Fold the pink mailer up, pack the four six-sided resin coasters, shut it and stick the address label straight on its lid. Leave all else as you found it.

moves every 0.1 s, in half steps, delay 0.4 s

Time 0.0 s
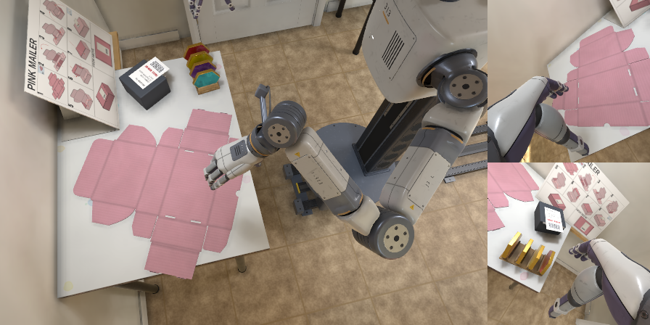C567 R473688462500600500403500477096t515488623i521606624m504606625r487607622l472604602e542672530 L491684327500600500597500523096t515512623i521394624m504394625r487393622l472396602e571678287

hold
Lt507496501i500497499m500499500
Lt537473501i501491496m500491499r500496499
Lt557443487i503475486m500478495r498487495l497496497
Lt549419466i505470479m500462483r496472485l494491493
Lt509414453i505473478m500465479r496470480l490484486
Lt486440464l491484485
Lt481469480i501495495l494492492
Lt488490494i500497497m501500500
Lt496503506i501506505m500526517r500511509l499502501
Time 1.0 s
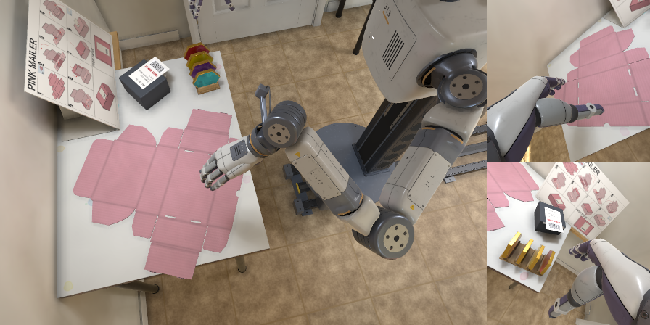C567 R473688462500600500403500478096t515488623i521606624m504606625r487607622l472604602e542672530 L491684327500600500597500523081t565473619i523378616m504377622r486384618l471394602e571678287

Lt492511514i502516512m501583516r503557521l503526514
Lt484518517i502525517m501605475r506597494l512567505
Lt477518513i502519511m501575445r506586451l516577471
Lt482510504m501528448r504543440l511550452
Lt490507502i500506503
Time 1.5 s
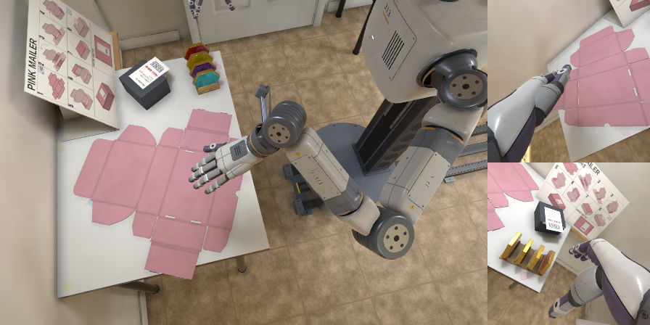C567 R473688462500600500403500478096t515488623i521606624m504606625r487607622l472604602e542672530 L491684327500600500597500523025t558399577i527362603m504355610r483361603l461382591e571678287

Lt497502499m500500492r500499489
Lt500503501r500500497l501499495
Rt507504501i500503499m500501500 Ll500498497
Rt537527501i501509496m500509499r500504499 Lt500501501r500500499l500498497
Rt558557487i503525486m500522495r499513495l497504497 Ll500500498
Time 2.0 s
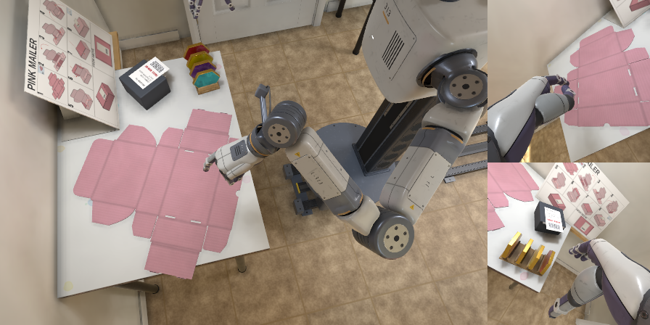C567 R473688462500600500403500478096t515488623i521606624m504606625r487607622l472604602e542672530 L491684327500600500597500523000t533419594i529387620m506460567r490463562l478464561e571678287

Rt549581466i505530479m500538483r497528485l494509493 Ll500500499
Rt509586453i504527478m500535479r496530480l490516486
Rt485560464r496521484l491516485
Ri501505495l495508492
Rt489510494i501502497m501500500r499502498l498502497
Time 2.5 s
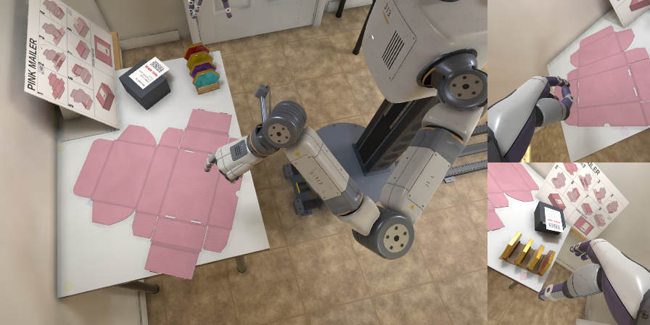C567 R473688462500600500403500478088t553513623i522616620m504617624r487612620l471605602e542672530 L491684327500600500597500523000t533422595i529390621m505460564r490463559l478462555e571678287

Rt494498506i502494505m501470520r501488510l499498501
Rt491489513i502484512m501415515r504440521l502474513
Rt484482516i503482513m501395472r507402491l511434504
Rt478484511i502481510m501426443r506415449l516424471
Rt483488506i501489504r504460440l511452450
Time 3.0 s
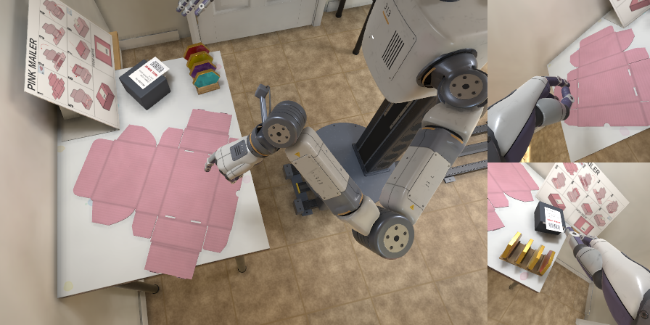C567 R473688462500600500403500478029t560601576i526638603m504652604r482642600l462618591e542672530 L491684327500600500597500523000t533422595i529390621m505460564r490463559l478462554e571678287

Rt491494502i500494501l507486464
Rt498497500i500497500m500500493l503500487
Rt500498500i500501499m500501495l501500497
Rr500500499 B501500505
Rl500500498 B503500519
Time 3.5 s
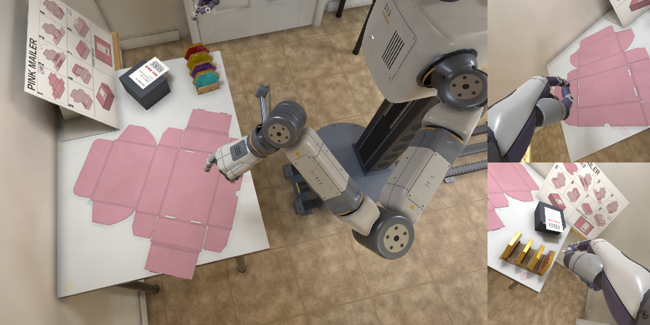C567 R473688462500600500403500478000t535582594i529610622m506539572r490537569l476536571e542672530 L491684327500600500597500523000t533422595i529390621m505460564r490463559l478462554e571678287

Rt499499500l500500498 B506500537
B508500552
Rl500501499 B509499561
Rl500501499 B509499562
B508499556
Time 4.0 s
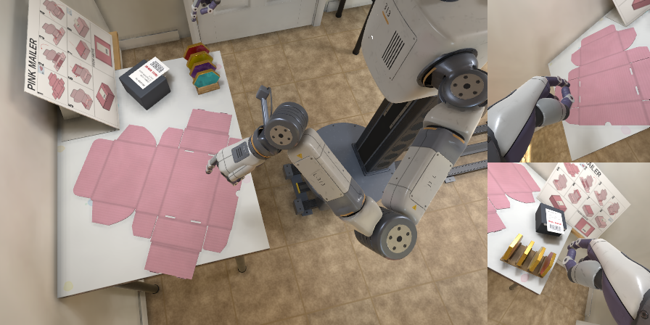C567 R471688459500600500403500475000t533578594i529610621m506540564r490538559l478536557e538672528 L493684324500600500597500525000t533422595i529390621m505460564r490463559l478462554e573678286

B506499545
B504499528
hold
hold
hold
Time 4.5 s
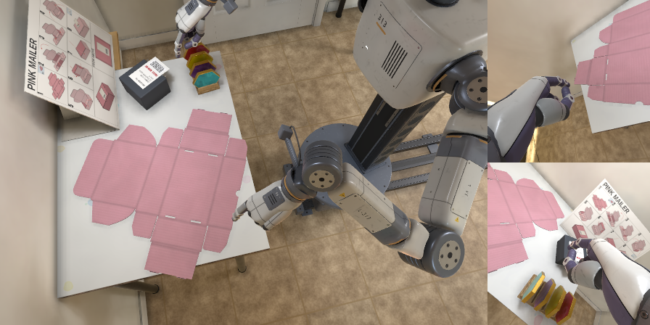C567 R461688425500600500410500455000t532578594i529610621m506540564r490538559l478537555e511672507 L510685297500600500590500545000t533422595i529390621m505460564r490463559l478462554e597678278

hold
hold
hold
hold
hold
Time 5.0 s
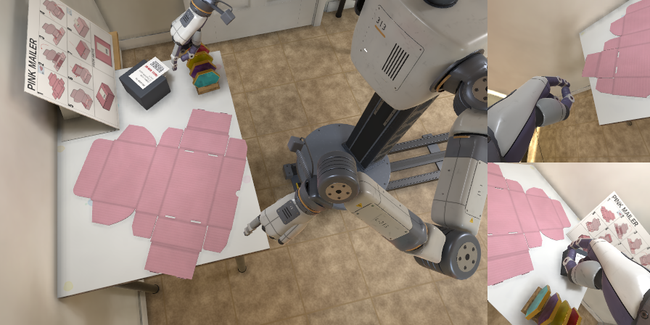C567 R459688417500600500413500451000t532578594i529610621m506540564r490538559l478537555e506672501 L514684292500600500587500549000t533422595i529390621m505460564r490463559l478462554e602678277

R501500497
R504502492495500497500
R508502480487502494500
R515504470481504487500e500502500
R524504457473506481500e499502498
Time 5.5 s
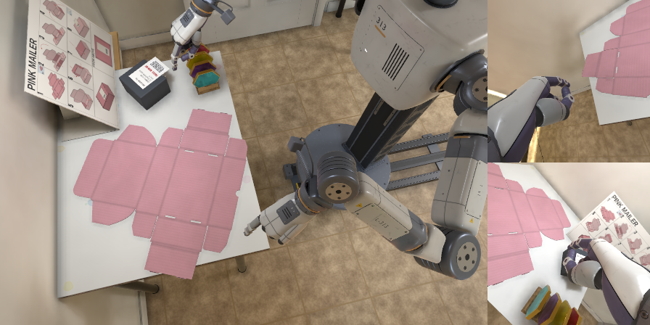C567 R459688417500600500413500451000t532578594i529610621m506540564r490538559l478537555e506672501 L514684292500600500587500549000t533422595i529390621m505460564r490463559l478462554e602678277

R531502448467508477500e500502500
R539500439458510469500e502508499
R545494433454514462500e502510499
R550488427449516453500e503514497
R556480425446518444500e503514497
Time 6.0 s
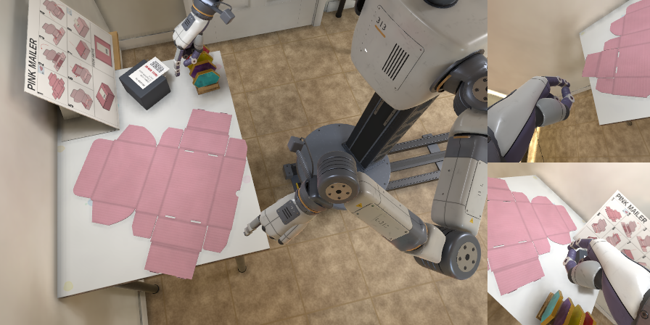C567 R462689411508599487412501453000t532578594i529610621m506540564r490538559l478537555e506673501 L514684292500600500587500549000t533422595i529390621m505460564r490463559l478462554e602678277

R557470425442522433500e503514497
R554460428441524422500e503514497
R548448434443526415500e503514497
R540440443444526405500e503516497
R529436453445526396500e504514499
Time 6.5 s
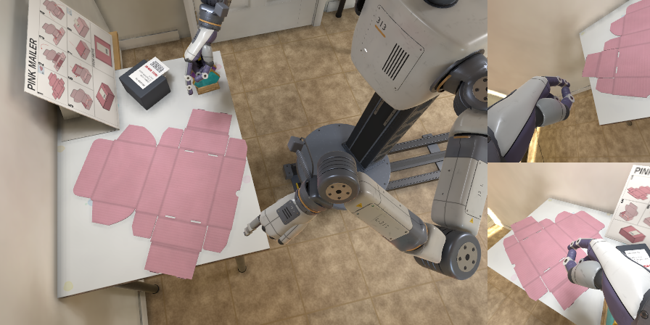C567 R475686391535577446409515462000t532578594i529610621m506540564r490538559l478537555e506676500 L514684292500600500587500549000t533422595i529390621m505460564r490463559l478462554e602678277

R514434464446526387500e506518498
R496438474451524381500e507522496
R480446483452522377500e507522496
R466458492455520374500e506518498
R454474502456518371500e508520498
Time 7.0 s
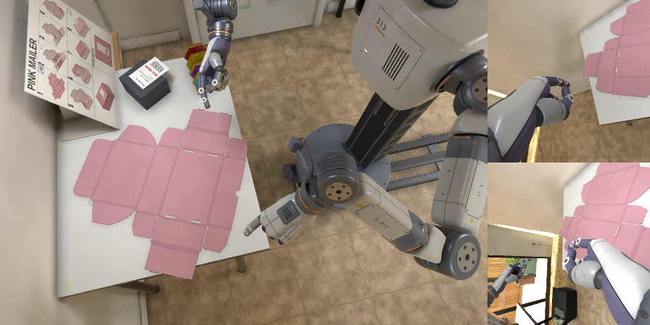C567 R487671374551510415427557462000t532578594i529610621m506540564r490538559l478537555e507679499 L514684292500600500587500549000t533422595i529390621m505460564r490463559l478462554e602678277

R446488507457516373500e508518498
R441506513458514377500
R442522515459514381500
R444536516460514385500
R449548517460512391500e508518498
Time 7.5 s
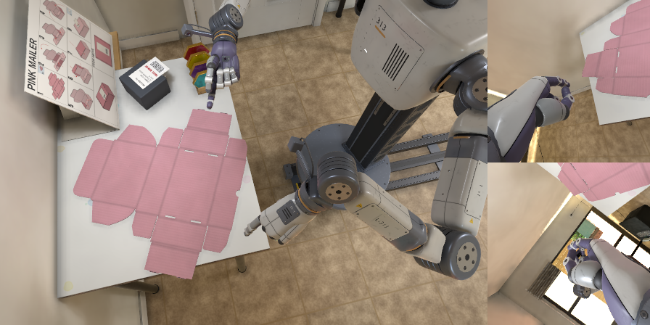C567 R479654370492436424505576435000t532578594i529610621m506540564r490538559l478537555e508684498 L514684292500600500587500549000t533422595i529390621m505460564r490463559l478462554e602678277

R456556519463514399500
R462560519466514408500
R472560518469514418500e506514498
R478560516470514428500e506512498
R484554516473514437500e504508499
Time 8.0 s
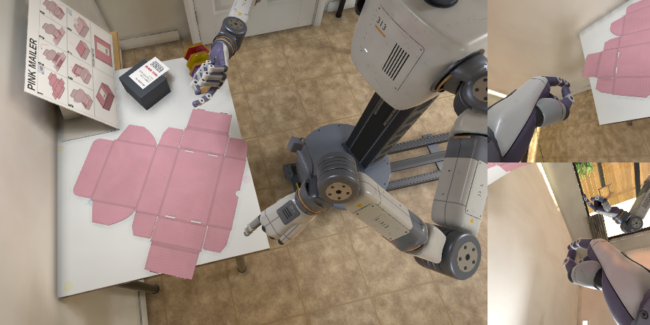C567 R462661375422460452547513413000t532578594i529610621m506540564r490538559l478537555e510688498 L514684292500600500587500549000t533422595i529390621m505460564r490463559l478462554e603678277

R489546512479512450500e504506499
R495538510484510459500e504506499
R496528508488508470500e502504499
R499520504491506480500
hold
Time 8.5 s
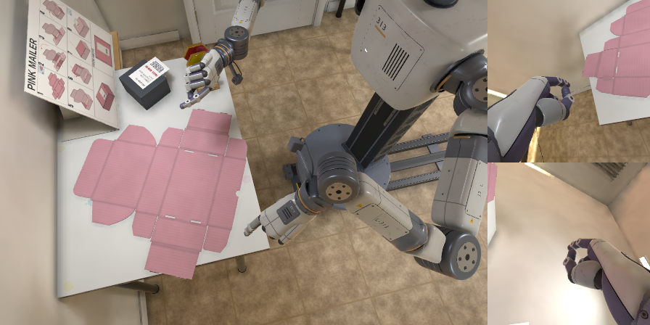C567 R454678380406512467525459413000t532578594i529610621m506540564r490538559l478537555e512691497 L514684292500600500587500549000t533422595i529390621m505460564r490463559l478462554e602678277

hold
hold
R504528507498506488500 L485524507499502503500
R509558514495512472500 L468550517499504504500
R514580517490520457500 L449576525498508507500
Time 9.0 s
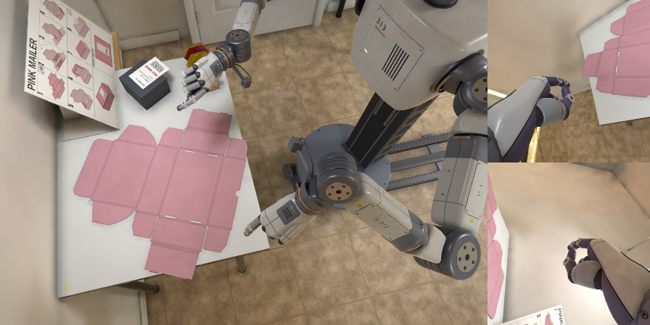C567 R453686382410531471508446416000t532578594i529610621m506540564r490538559l478537555e512693497 L514684292500600500587500549000t533422595i529390621m505460564r490463559l478462554e602678277

R514584518488528445500 L437588531495510510500
R513582521487532439500 L433594532494512513500
R511578520486532437500e505520484 L431596535494514515500
R511578520488532437500 L431598535492514515500
R508576518488530439500 L433598534492514515500
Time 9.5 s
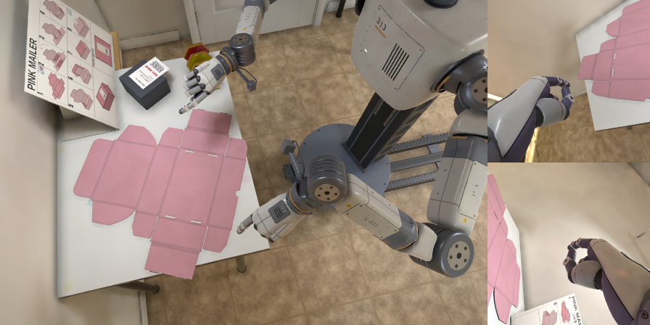C567 R454694384413542475496443418000t532578594i529610621m506540564r490538559l478537555e515696497 L510691294498600500588502547000t533422595i529390621m505460564r490463559l478462554e601683279

R506582519486530437500 L438602531493514517500
R506586517487530439500 L447602526494514515500e493542532
R504584513490524451500 L466592517495510512500e500534525
R501574508493516466500 L482572508498506507500
R499566504500510479500 L492560502500504500500
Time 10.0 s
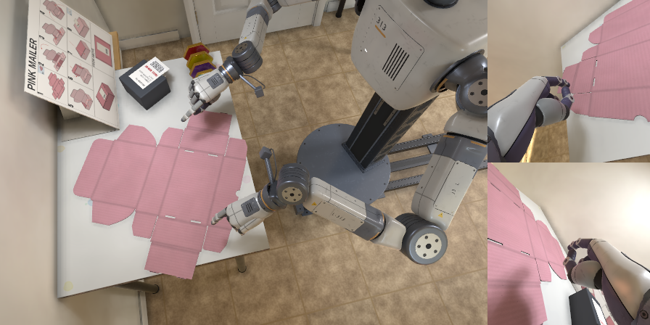C567 R459718390445583488441452435000t532578594i529610621m506540564r490538559l478537555e517703493 L491718304486599495592515535000t533422595i529390621m505460564r490463559l478462554e596695287

R500554500506504487500 L498550501502502493500
R500532500506500494500 L500530500500500494500
R500522500i500498501
R496520499i501495503
Ri501493503 L497518497i501506502
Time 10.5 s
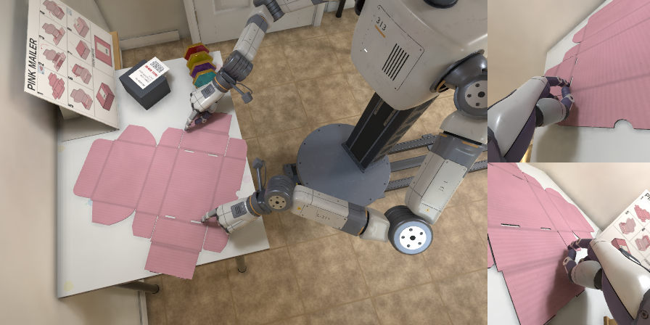C567 R461739393478597488416475452000t532578594i529610621m506540564r490538559l478537555e520708489 L483739308478597494594522527000t533422595i529390621m505460564r490463559l478462554e596704294

Ri501492504 Li501507503
R491518497i501493503 L502518499i501508503
R473518494506498494500i501492503 L519516506501504491500
R455518490506496494500i500491503 L534516514501508491500i501509503
R443518487506496494500i500491504 L547514521501512491500
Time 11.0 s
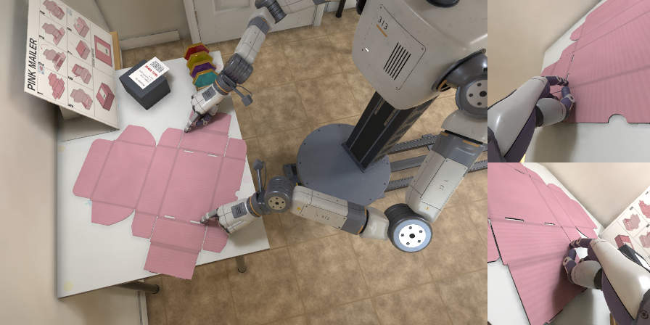C567 R462741393479597488416476452000t532578594i529615619m506540564r490538559l478537555e520709489 L483741308478597493594523527000t533422595i528385619m505460564r490463559l478462554e596704295

R438518484506494494500e469486468 L554514529502514493500
R434520479506494494500i501490504e464484461 L559514538502516493500i501512505
R432520472506494494500 L560514548501516491500i501513505
R434520458506492494500i500490504 L558514557499518492500i501514505
R436522447507492496500i499489504 L558514567499520492500i501515506e531498492
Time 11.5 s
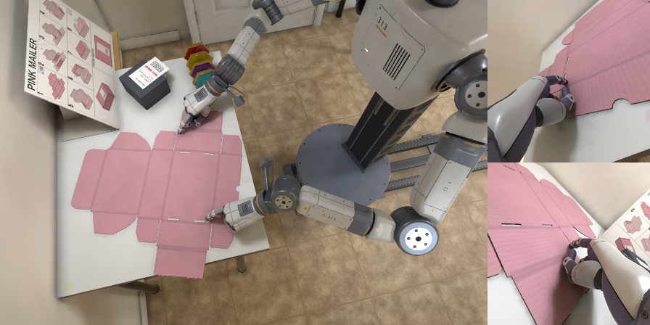C567 R454741392479597487416475451000t532578594i529614620m506540564r490538559l478537555e517708486 L489741311479598494595522523000t533422595i529383618m505460564r490463559l478462554e601705292

R444522436507492496500 L553514579501520491500i501516506e522500495
R454522429507492496500 L547514586501520491500i501516506
R468522420506492494500 L537516595501522491500i501518506
R481522416509492495500i499489504 L526516601501524489500i501519506
R499522412509490495500i499488504 L515516604499524490500i501520506
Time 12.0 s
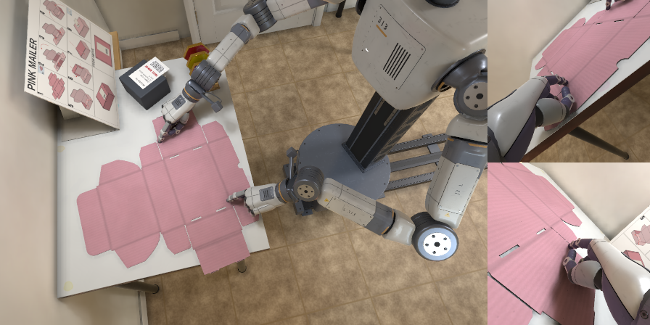C567 R438741383480597486419475446000t532578594i530613621m506540564r490538559l478537555e509705474 L503741323478598497597522509000t533422595i529384618m505460564r490463559l478462554e611706289

R514522413507490496500 L505518606499524490500i502520506
R528524417507490496500i501489503 L492520606499524490500
R542524421507490496500i501489503 L481520603498524488500
R556524427509490495500 L469520598498524488500e422508544
R562526440509492495500i502491503 L469520586498520488500e427502541
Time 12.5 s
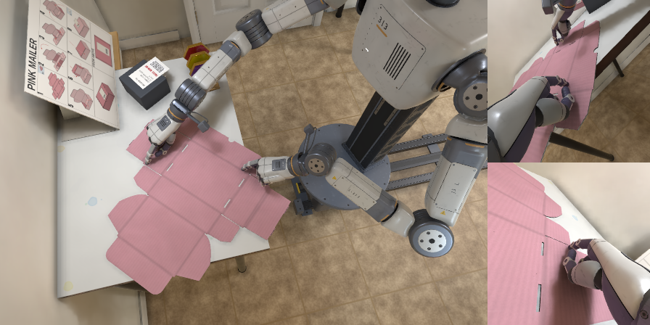C567 R431740363481597485423475441000t532578594i527611621m506540564r490538559l478537555e504703454 L512740347479598501597521492000t533422595i528389621m505460564r490463559l478462554e610709293

R548526467 L484514554498514492500i500515503
R532526489i503492502 L502510525499508496500
R521524500 L511506509501504496500
R518524503i503490503 L516504503501502496500i503511502
R520522502 L518504503i502508502
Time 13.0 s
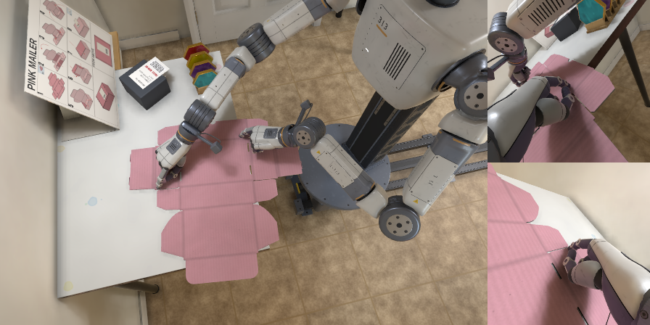C567 R442740345481597483428475435000t532578594i527608622m506540564r490538559l478537555e506704442 L507739372480598505594521475000t533422595i528393623m505460564r490463559l478462554e595713304

R518522505 L520506502
R518520505 L518506503i500505502
R515520506i501486505 L513506502i500502501
R510520505507498496500i501485505 Li500501500
Ri500484505 L504508499i500499500
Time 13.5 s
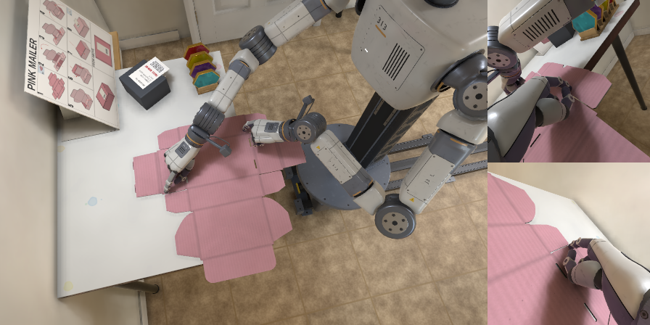C567 R447741343482597483428475435000t532578594i529613620m506540564r490538559l478537555e508707443 L509739376479598506594522473000t533422595i530399624m505460564r490463559l478462554e596714304

Ri500483506 Li500499500
Ri500482506 Li500499499
Ri499481506 Li500499499
R503502501504498499500i499480506e492492502 L499496498i500501500
R503480503501498502500i499479506 L499482498500500500500i500499500
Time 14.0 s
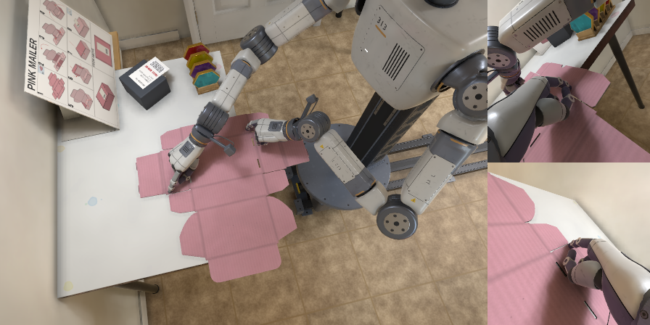C567 R450741344482597483428475435000t532578594i530614620m506540564r490538559l478537555e508708444 L511739376480598506594521472000t533422595i529397624m505460564r490463559l478462554e597715304

R524472496499496503500 L509482476500498506500
R556476486497492503500i498488502 L523492446503496516500i500495499
R590476473496486506500i500508498 L545500412509490533500i500496499
R613472465496480506500i500515496 L563500391514486550500
R611474466497480503500i500515496 L570502397513486553500e694484470
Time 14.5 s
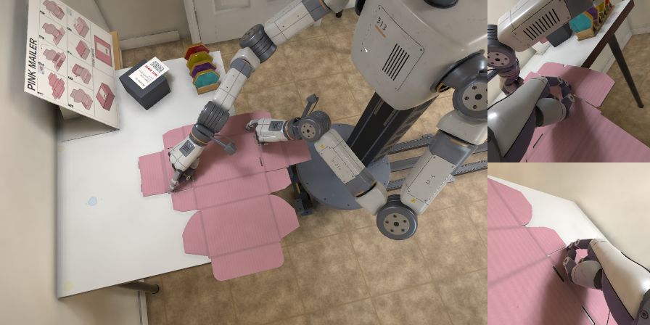C567 R450739344481597482428474435000t532578594i530602624m506540564r490538559l478537555e508707445 L511738376480598506594521472000t533422595i529395623m505460564r490463559l478462554e597714304

R590480473499482503500i500508497 L561504421510490543500
R575490478500482500500 L550506435508492537500
R571494479502484499500 L545510439508492537500
R574498476501484497500i500501500 L549514438507490535500
R576504475503482497500e503502484 L551520437506490532500
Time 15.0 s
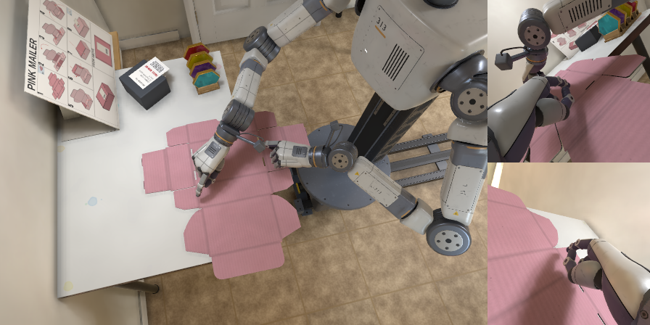C567 R472732337480595476438469428000t532578594i529606622m506540564r490538559l478537555e511711446 L522736355451586511585550483000t533422595i529391622m505460564r490463559l478462554e631713294

R574510476505482496500 L552526433505488530500
R561526480504482499500 L555536417507486534500e556542673
R546546485502486499500 L562546400507482535500
R525560492506490498500 L562554387507478535500
R510562497511496496500 L555560385505478528500
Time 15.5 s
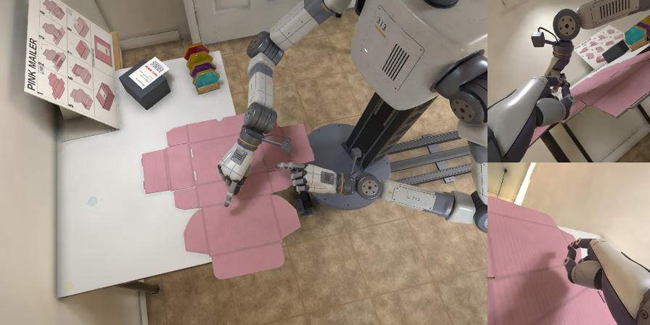C567 R489731331484595475448470420000t532578594i529610621m506540564r490538559l478537555e514713443 L532737340428568512568573492000t533422595i529391622m505460564r490463559l478462554e664717313

R500546500511500496500 L535558381504476518500
L515556377501474510500
Ri500495502 L482548380500470500500
Ri501493503 L451534383499468492500
Ri501491504 L429516405501472491500
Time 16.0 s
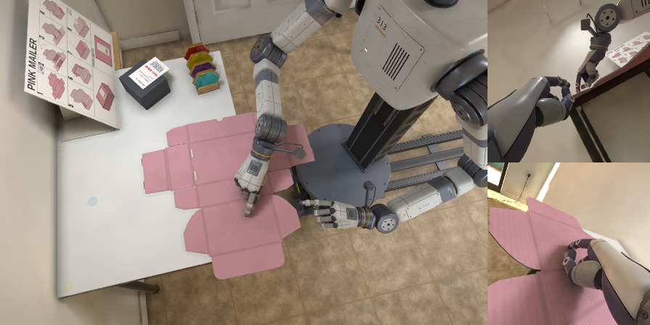C567 R502740327488597477458474413000t532578594i529610621m506540564r490538559l478537555e517715441 L546746316410544504544590505000t533422595i529391622m505460564r490463559l478462554e669726345

Ri501490505 L418504436501476496500
Ri500488505 L420498467
Ri500487506 L431498487499494498500
Ri500486506 L454500494
R498522501i500486506
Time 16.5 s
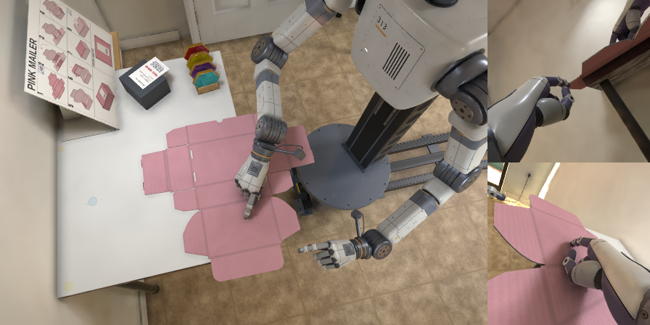C567 R502742327488597477458474413000t532578594i529619617m506540564r490538559l478537555e517716441 L544757286410540482538591515000t533422595i529391622m505460564r490463559l478462554e653733342

Ri500485506 L496502499
Ri500484506
Ri500483507
Ri500482507
R499524503511500496500i499480507
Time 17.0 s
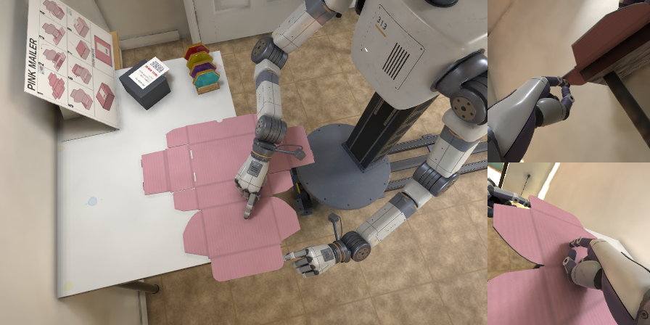C567 R502742327488597477458474413000t532578594i529617618m506540564r490538559l478537555e517716441 L528757280413542475538591518000t533422595i529391622m505460564r490463559l478462554e640735340

Ri499479507 L497504497
Ri499478507
Ri499477507 L497504497
hold
Ri499476507
Ri498476507
Ri498475507 L501496496503504501500
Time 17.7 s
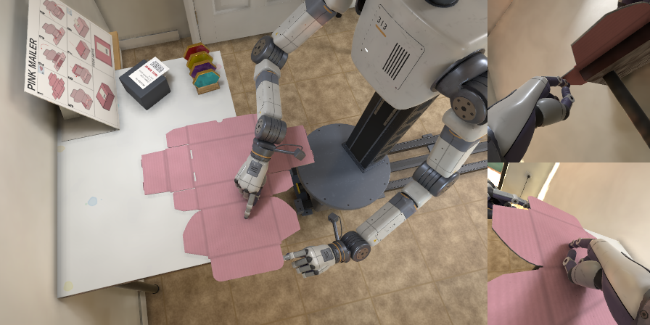C567 R502741327488596476458473413000t532578594i529615620m506540564r490538559l478537555e517716441 L528757280413542475538591518000t533422595i529391622m505460564r490463559l478462554e640735340

L505474488503514503500
Ri498474506 L506452485503524501500e536480436
L503434497506530492500e555466417
Ri498473506 L499428517508524480500i500497499e570454416
Ri498472506 L498434545508508472500i500492497e574452438
L494448567506490467500i502490496e568456457
Ri499472506 L492464580507476462500i504488495e551460464
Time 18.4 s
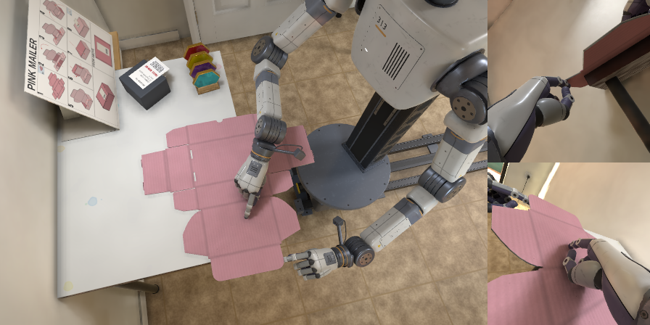C567 R502741327488596476458473413000t532578594i529614620m506540564r490538559l478537555e517716441 L528754278411541481538591517000t533422595i529393623m505460564r490463559l478462554e644733333

Ri500473505 L492474580507466458500i504488495e524472469
L496494577509464455500i505491496e489498485
L494508573510464455500e459522503
L495520561512472460500i505496498e447532517
L495524542509480470500i505500500e454528521
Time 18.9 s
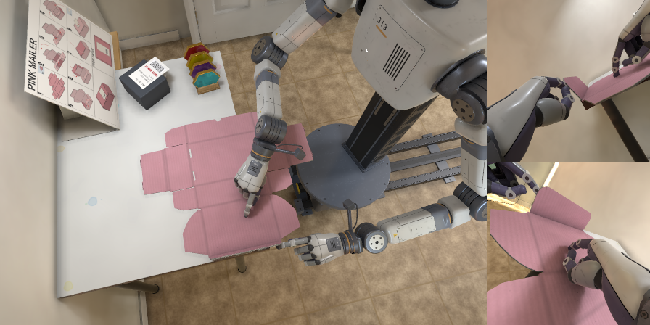C567 R502741327488596475458473414000t532578594i527609621m506540564r490538559l478537555e517716441 L529739290423562488559578522000t533422595i526394623m505460564r490463559l478462554e660722318

Ri500475505 L502508508497494490500i505502501e491508511
Ri501476505 L516490478487506511500i505505502
L542484461481514525500i504506503
L563492461480516530500i503506503
L567502472485514524500i501505503
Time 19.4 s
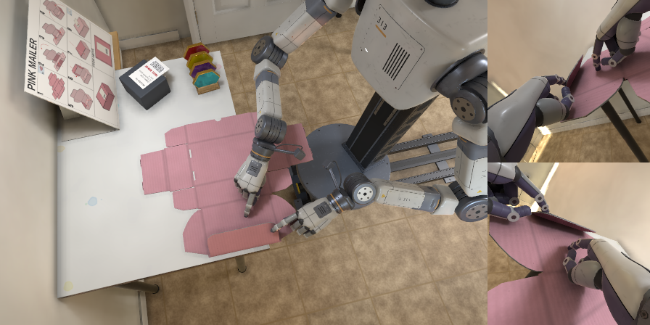C567 R501741326488596475457473414000t532578594i528609622m506540564r490538559l478537555e517716441 L530740304451584477571554545000t533422595i527383618m505460564r490463559l478462554e653726319

Ri500477505 L558508483490510516500i498503501
L533508491496506506500i497502501
Li497501500
L499504496500500500500
hold
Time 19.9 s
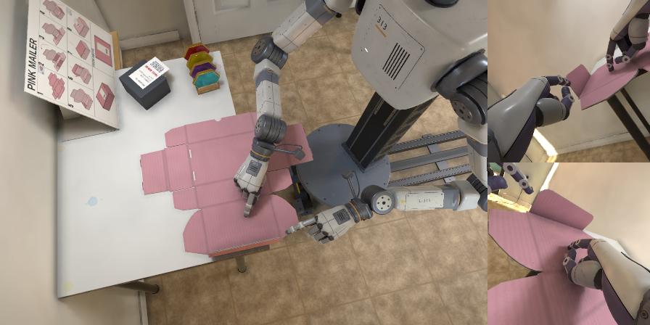C567 R501741327488596475457473414000t532578594i529609621m506540564r490538559l478537555e517716441 L539737298438573471565569534000t533422595i533388620m505460564r490463559l478462554e669721326

hold
R503504503506498498500i500477505 L496514520495506512500
R502480508500498500500 L494528546491516524500
R499476528499500498500 L499536568488522533500
R493482551500504494500i499488502 L505534574485526538500e445528653
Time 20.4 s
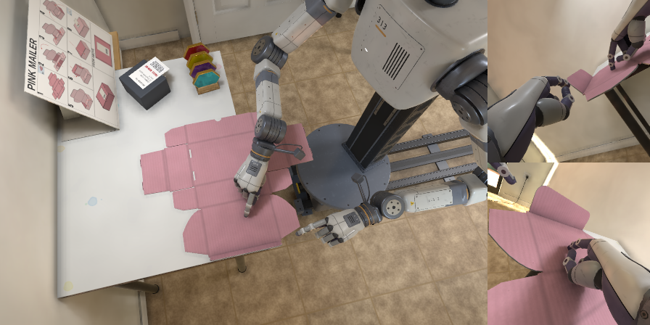C567 R501741327488596475457473414000t532578594i529609622m506540564r490538559l478537555e517716441 L545738297433569472562573529000t533422595i529391621m505460564r490463559l478462554e674720331

R490484573498506488500i500504499 L502542577485530543500e450516579
R486478599494508483500i501515497 L489560577485536545500e455520504
R482472619493512477500i501515497 L464574564490534539500e446528450
R481470630493514471500i499512497 L435576538497528524500e432532413
R481474630496516468500i499510497e498458631 L415558511501518510500e425526405
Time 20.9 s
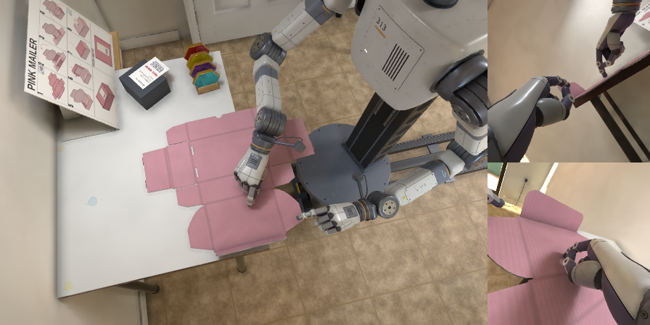C567 R502737332489596473456471415000t532577595i529587626m506540564r490538559l478537555e516716447 L545743309417551478549586515000t533422595i529391621m505460564r490463559l478462554e666728362

R482482632499516465500 L413532491501510502500e429518418
R483496628501516464500 L419508484500504500500e436512445
R485516621501516464500 L431498482e444508470
R485532595500516468500 L448498488
R490546554500510479500 L473500494
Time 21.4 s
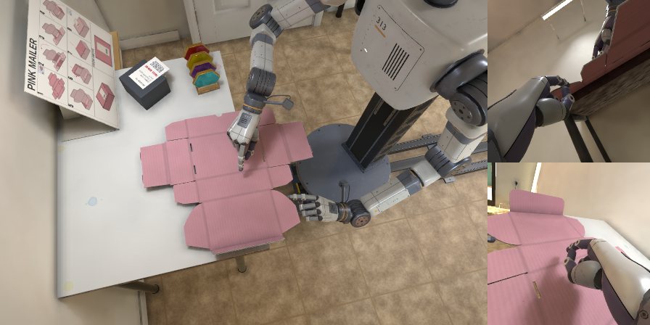C567 R499731358504595468444475421000t532578594i529604623m506540564r490538559l478537555e516711476 L535757323403525496525597501000t533422595i529390621m505460564r490463559l478462554e650734352

R495554518505504490500 Li499504502
R500560500515500495500
R499554496520500496500i499498501 L497504499i499506503
R500542500
Ri494495503 Li500508504
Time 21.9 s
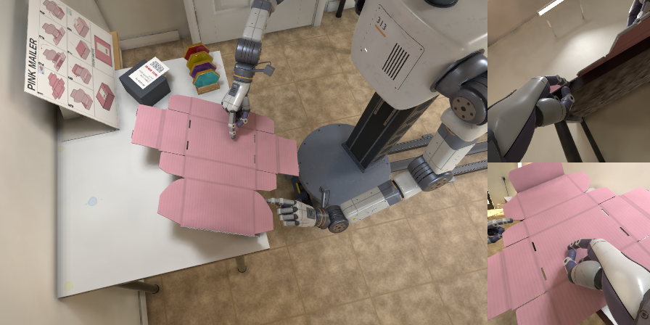C567 R496733387526590465429494430000t532578594i529610621m506540564r490538559l478537555e521699501 L518758320403524499524597500000t533422595i529387620m505460564r490463559l478462554e637736344

Ri491494504 Li500509504
Ri490493504 Li500511504
R499528498i489491505 L499508498501502496500
R499512498510500492500i488490505 L525512506501516496500i500512504
R499494498504500492500i487488506 L550516517499532496500i500512504
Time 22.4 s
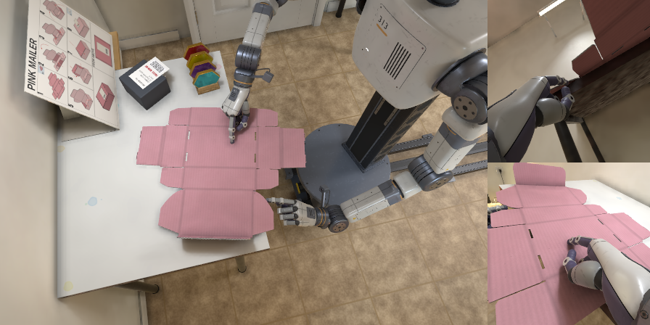C567 R496740388526591468428496431000t532578594i537619617m506540564r490538559l478537555e522701500 L518758320403523499523597500000t533422595i529383619m505460564r490463559l478462554e637736344

R498478501500500494500i490486506 L529508518499536498500i500505501
R500470506497500499500i491485506 L481498513500528500500i500497499
R502474527497508505500i495485504 L442492508500516500500i500495498
R504488545499516509500i501499500 L432494503i500495499
R505510541501514508500i505507498 L454496502
